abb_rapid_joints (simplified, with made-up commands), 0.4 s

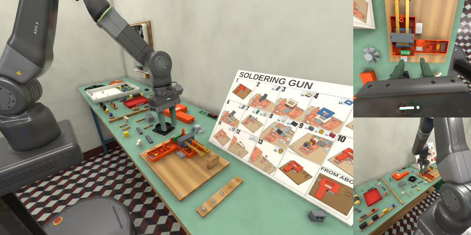R joints 21 43 97 -11 37 70, 468 -253 95, 1 -13 -99, -99 -13 0, 40. Torso joints 487. Base. Camera 191 -701 402, 51 72 -47, 80 -60 -5
MoveAbsJ [21.1,42.7,97.2,-10.7,37.3,69.9], v10, fine, tool0;
g_MoveTo 40.1;
Set_torso [486.7];
Set_base [0.0,0.0,0.0];

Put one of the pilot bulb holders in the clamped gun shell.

MoveAbsJ [19.9,36.0,111.8,-4.2,30.2,46.9], v300, fine, tool0;
g_MoveTo 39.9;
Set_base [0.1,0.1,0.0];
